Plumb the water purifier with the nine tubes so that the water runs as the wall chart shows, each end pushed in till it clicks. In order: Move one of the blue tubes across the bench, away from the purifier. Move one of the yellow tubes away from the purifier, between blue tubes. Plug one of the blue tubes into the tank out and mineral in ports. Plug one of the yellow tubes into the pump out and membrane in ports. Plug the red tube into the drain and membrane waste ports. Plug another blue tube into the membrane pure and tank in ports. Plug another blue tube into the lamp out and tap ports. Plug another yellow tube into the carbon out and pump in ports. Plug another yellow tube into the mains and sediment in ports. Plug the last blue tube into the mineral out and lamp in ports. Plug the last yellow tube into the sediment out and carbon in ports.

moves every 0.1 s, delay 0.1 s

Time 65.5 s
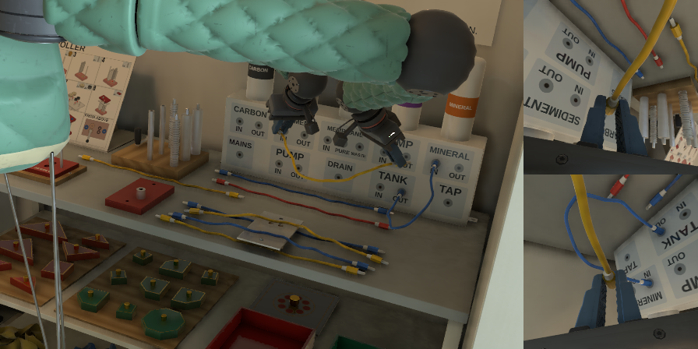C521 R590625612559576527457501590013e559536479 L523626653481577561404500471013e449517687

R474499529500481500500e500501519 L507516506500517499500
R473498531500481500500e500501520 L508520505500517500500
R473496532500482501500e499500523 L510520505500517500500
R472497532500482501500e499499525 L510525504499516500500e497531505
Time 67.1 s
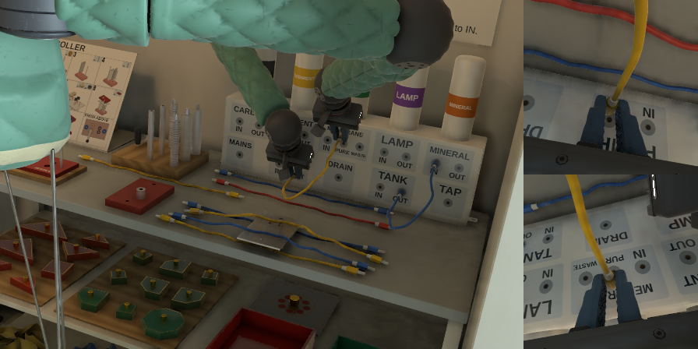C521 R563627653525576560407501537013e558533504 L538659663524577559407500537013e445538692

hold
hold
R499500499
hold
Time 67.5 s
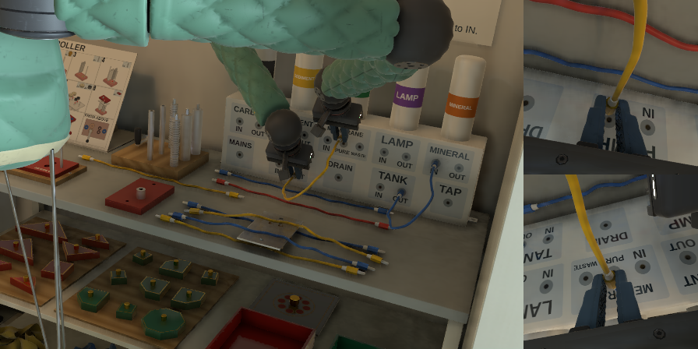C521 R563627653525576560407501537013e558533505 L538659663524577559407500537013e445538691

L499498499
R498498499
hold
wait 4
L497497501
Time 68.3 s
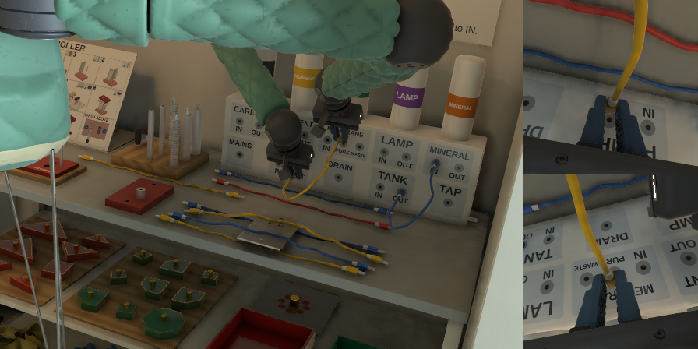C521 R563627653525576560407501537013e558533504 L538659663524577559407500537013e445538691

L496496503
L497496505
L498497505
L499497505
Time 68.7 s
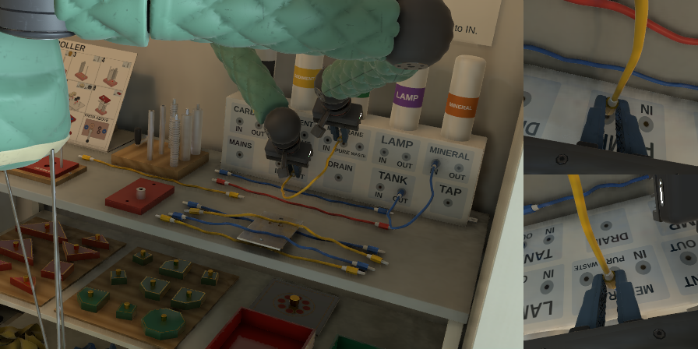C521 R563627653525576560407501537013e558533504 L537658665524577559407500537013e444537692

L501498506
L502498507
L502499508
L503499511
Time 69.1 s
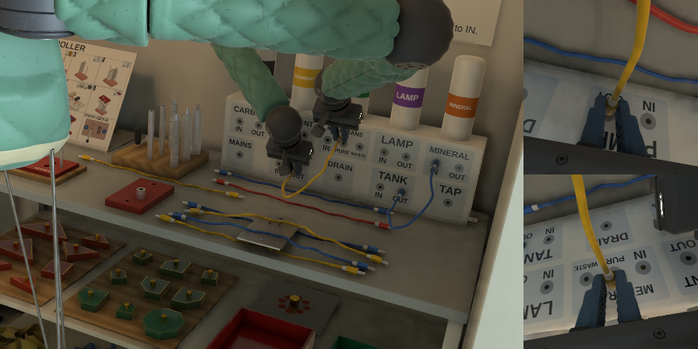C521 R563627653525576560407501537013e558533504 L538658667524577559407500537013e443537693

L504499513
L504498512
L504498513
L503499510
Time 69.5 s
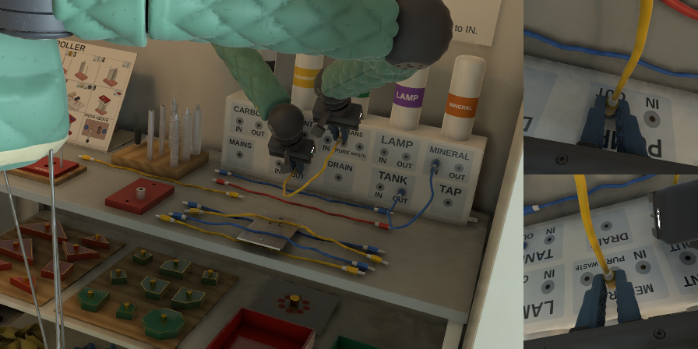C521 R563627653525576560407501538013e558533504 L539658670523578558407500537013e442537694

hold
L501499505
L500499503
L500499502
hold
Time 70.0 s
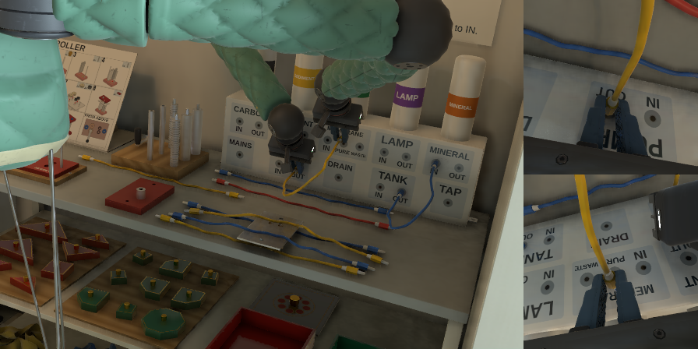C521 R563627653525576560407500537013e558533505 L539658670524577559407500537013e442537694

hold
hold
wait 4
L499498500500500500500
hold
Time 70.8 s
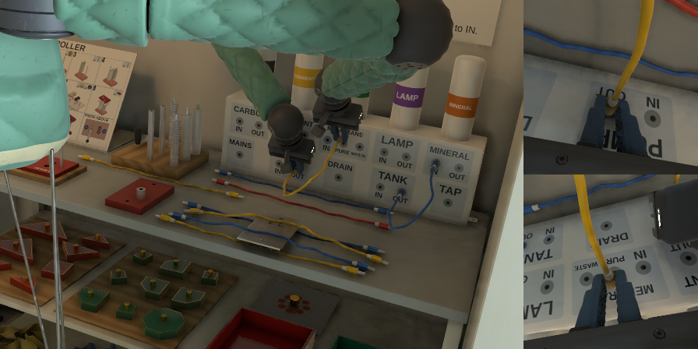C521 R563627653525576560407501537013e558533504 L539658670524577559407500537013e442537694

hold
hold
L499498499
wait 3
L498498499500500500510
L499498500
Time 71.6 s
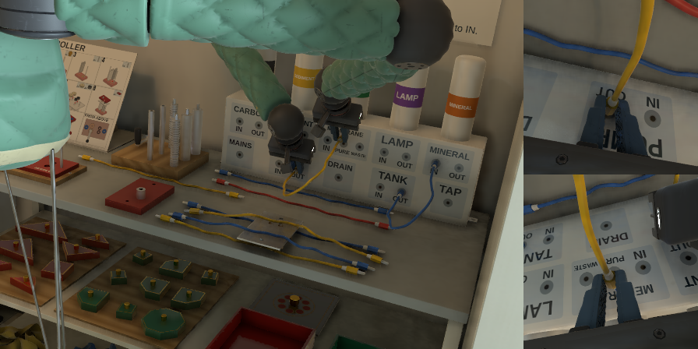C521 R563627653525576560407501537013e558533504 L539658670524577559407500537013e442537694

L499499502501500499500
hold
hold
hold
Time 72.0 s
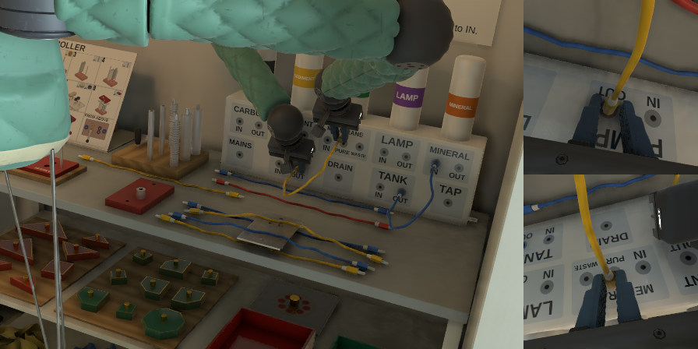C521 R563627653525576560407501537013e558533504 L539658671524577559407500537023e442537694

L499499499
hold
L498498498
L497494496
L496489493
L490478490
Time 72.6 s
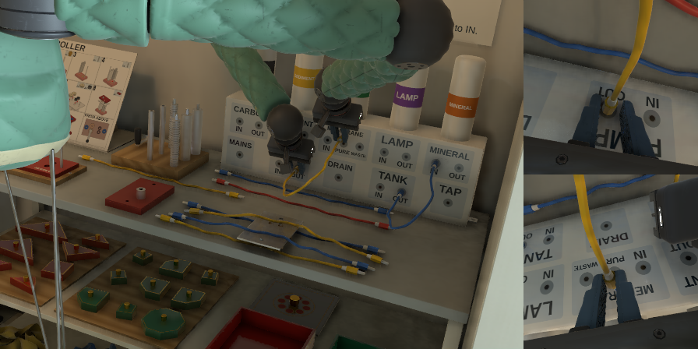C521 R563627653525576560407501537013e558533504 L539657670524577559407500537023e442537694

L483468488
R495498500 L474461492
R490499501 L466458496
R480500503 L464460500
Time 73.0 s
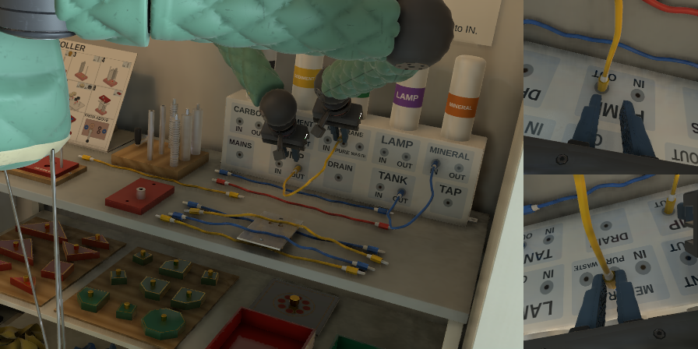C521 R562627653525576560407501537013e558533504 L532645666525577559407501537023e438529697

R473502504499500501500 L467464501
R474508507 L475472501
R480514509e495514521 L484483500e493490503
R488516508e495514520 L492492500
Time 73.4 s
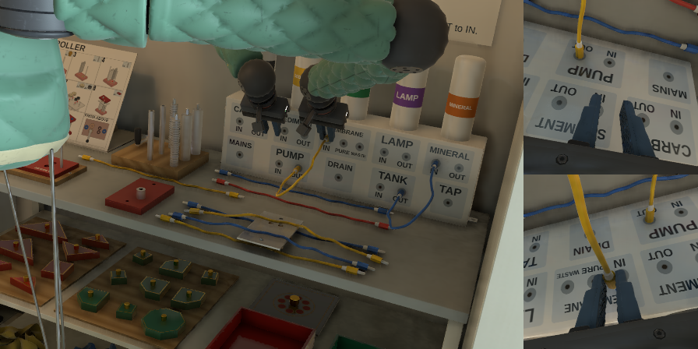C521 R553629655524577559407500538013e557536507 L519630666525577559407501538023e426519704

R498511504e496511514 L498497499500500501500
R501505501
hold
hold
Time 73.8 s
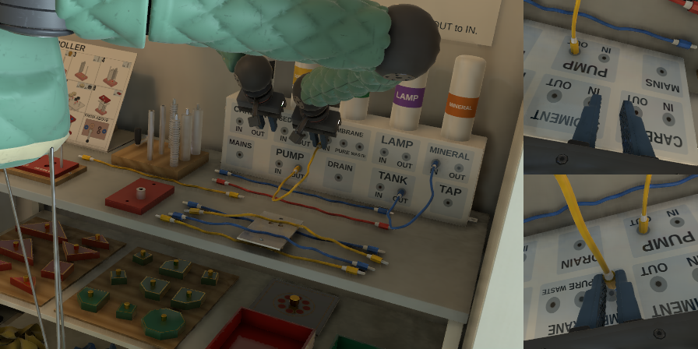C521 R551635658524577559407500537013e556540511 L517629667524577559407500538023e425516705

hold
R498498499
hold
hold
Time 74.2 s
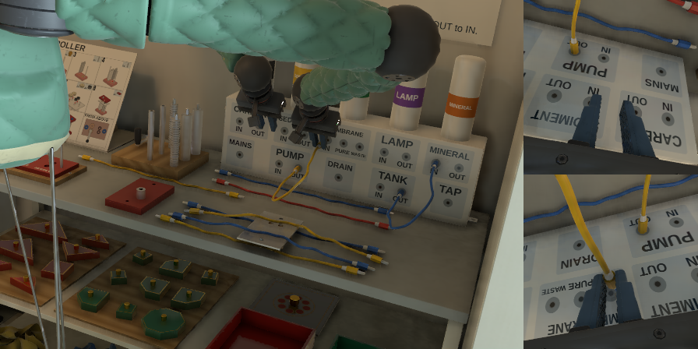C521 R551634658524577559407500537013e556540511 L517628666524577559407500537023e425516705

R500499498 L500498498
hold
L500498498
hold
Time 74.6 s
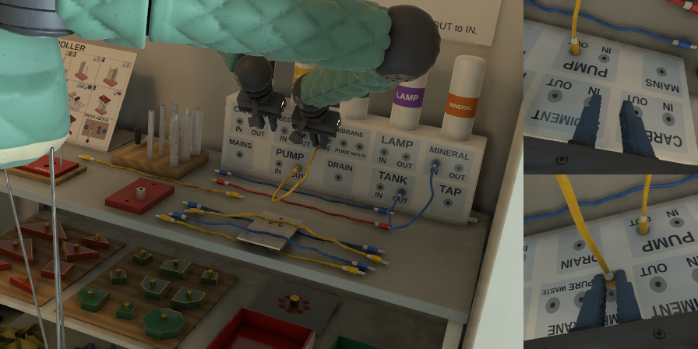C521 R551635658524577559407500537013e556540511 L517628666524577559407500537023e426516705

hold
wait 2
R501497499
R503496499
R504496500
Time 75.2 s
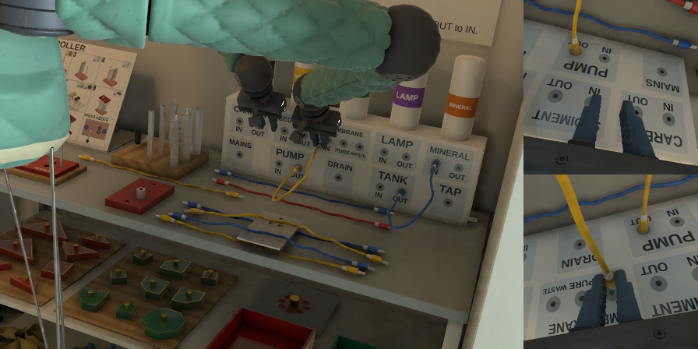C521 R551634658524577559407500537013e556540511 L517628666524577559407500537023e426516704

R503498501
R502498503
R502498505
R503498507
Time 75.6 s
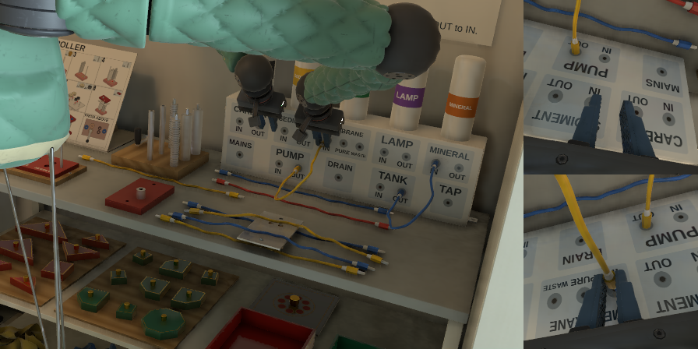C521 R553634659524577559407500537013e556539512 L517628666524577559407500537023e426516704

R503499508
R503499509
R503498511e495501519
R503498510
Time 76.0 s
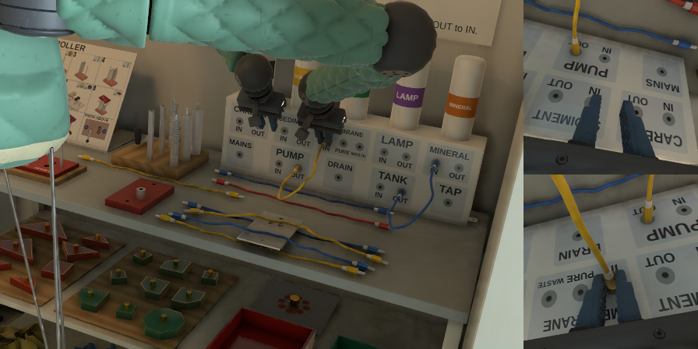C521 R554634662524578558407500537013e556539515 L517628666524577559407500537023e426516704

R504498512
hold
hold
R501499503
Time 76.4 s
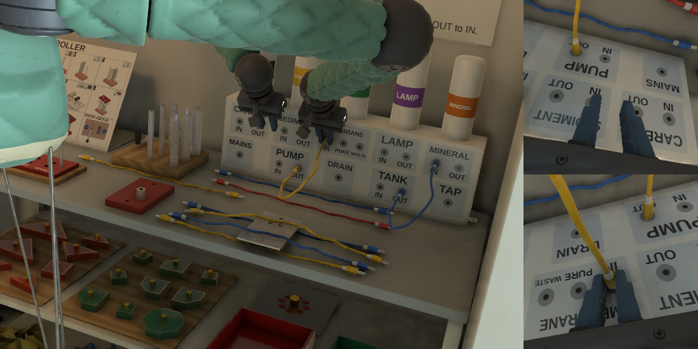C521 R555634664523578558407500537013e555538518 L517628666524577559407500537023e426516704

R500499500
R499499500
hold
hold
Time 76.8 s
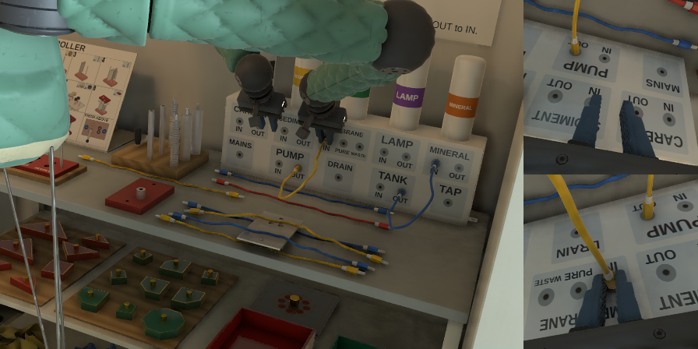C521 R555634664524577559407500538013e555538517 L517629666524577559407500537023e426516704

R499498499500500500500
hold
hold
hold
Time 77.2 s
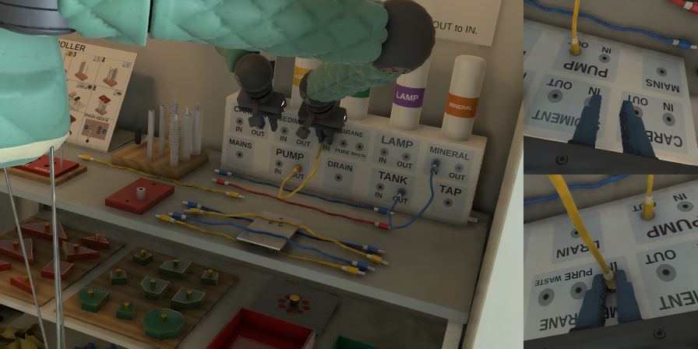C521 R555634664524578559407500537013e555538516 L517629666524577559407500537023e426516704

hold
R499498498
hold
hold
R499498498500500500510
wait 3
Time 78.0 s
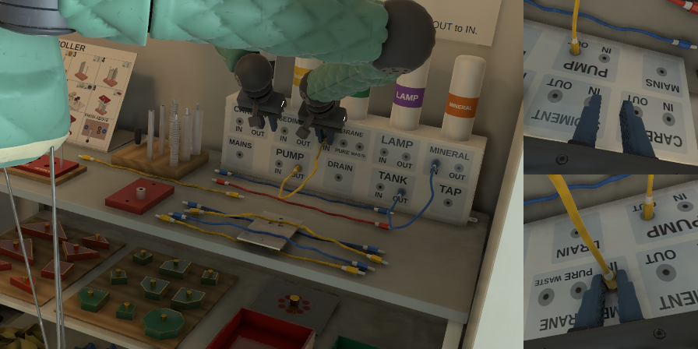C521 R555633664524578559407500537023e555538516 L517628666524577559407500537023e426516704

hold
R498496497
R497492494501500500500
R498485486501502499500
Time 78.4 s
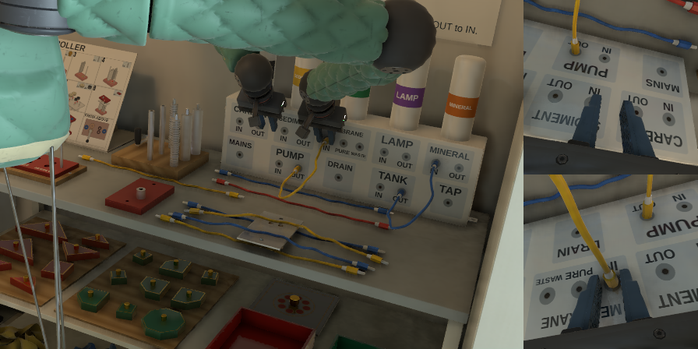C521 R555633663524577559407500538023e555538516 L517629666524577559407500537023e426516704

R501480477500506499500
R504481476500508500500 L496500499500496500500
R504489484500506500500e501500495 L491504500500490500500
R504496491500504500500e500500500 L487508502500486500500
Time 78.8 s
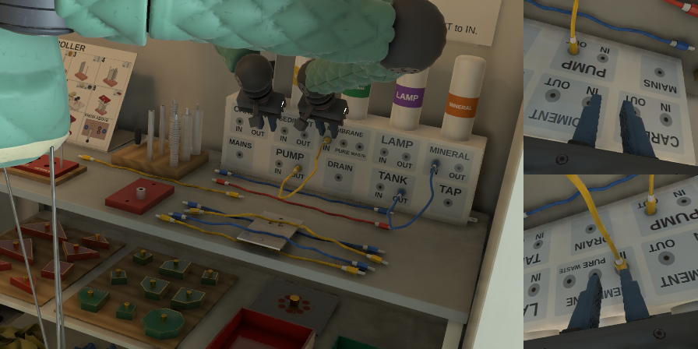C521 R555626655529577557411500545023e557536508 L516629666522577560406500534023e426516704

R501499497500502500500 L485510503500483500500
R502498496500503500500 L483510504501482500500
R505495491500506500500 L483509503501481500500
R506495487500508500500 L484509501500481500500
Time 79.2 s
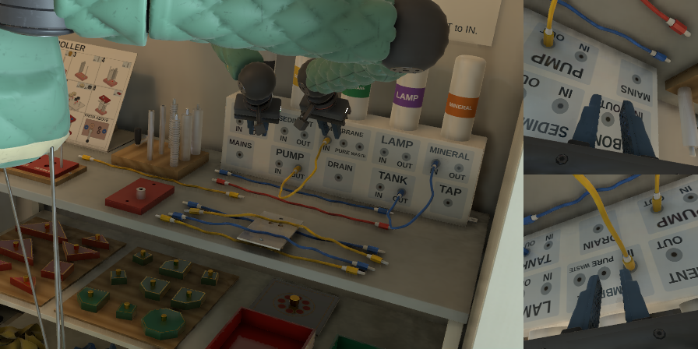C521 R557625653532577556413500549023e557535506 L510634668506577564400500509023e427522704

R506495486500509500500 L484509501500481500500
R506495487500509500500 L485510501500482501500
R506494488500509500500e500502499 L485510500500482501500
R505495489500508500500e500500500 L486510500500482500500
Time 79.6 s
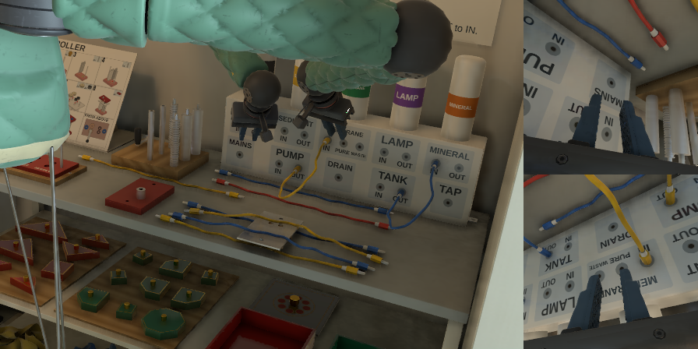C521 R560624648539577551420500560023e558536503 L504638669488577563402500481023e428528704

R505495489500508499500 L486510500500481500500
R504495489500509499500 L487509499500481500500
R503494489500509500500 L488509498500482500500
R503495490500508500500 L489510497500482500500
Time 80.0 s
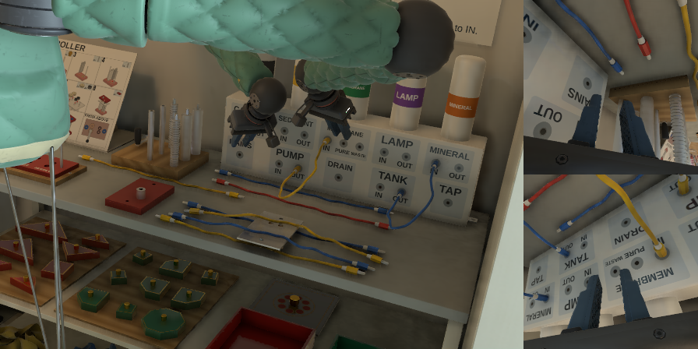C521 R562622643545577546429500570023e558536501 L498643669471577557411500455023e427535704

R503495490500508500500 L489510496500482500500
R502495491500509500500 L490509496501482500500
R501494491500509500500 L490510495500482500500
R499495492500508500500 L492509495500482500500
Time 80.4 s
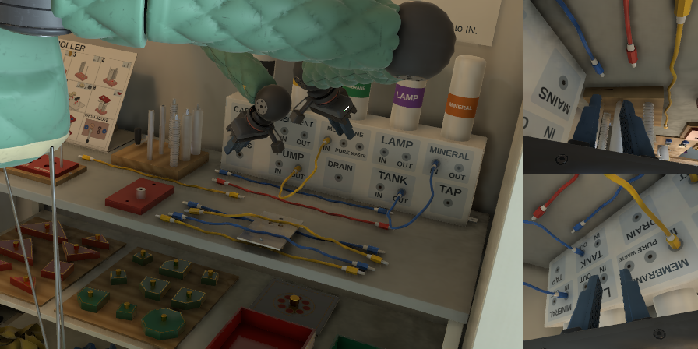C521 R564620639550577540438500579023e558537500 L494648668457577547426500432023e426542704

R499495493500507500500e499501507 L492510495500481500500
R499497494500507500500e499500508 L493510494500481500500
R500497493500509499500 L493512494500482500500
R500502493500508499500 L494513496500487500500e504515495
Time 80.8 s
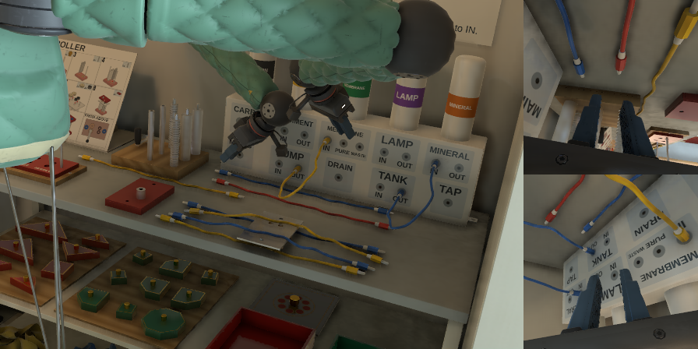C521 R564619637554577534447500585023e558536500 L491653666445577533448500415023e425548704

R500507495 L497513497500493500500
R500507497500501500500 L499509498
R499503498
hold
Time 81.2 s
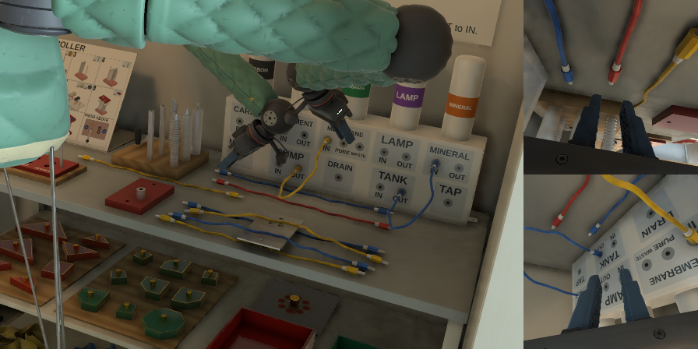C521 R564622635557576531452500588023e558538501 L490658665442577528456500410023e425552703

hold
hold
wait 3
R500498499
hold
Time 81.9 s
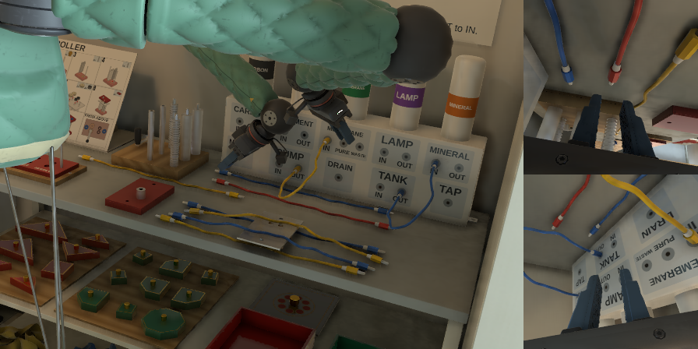C521 R564622635557576531452500588023e558538501 L490658665442577528456500410023e425552703

hold
R499499499 L499500499
L499505500500499500500
L500511500500498500500
L500518500
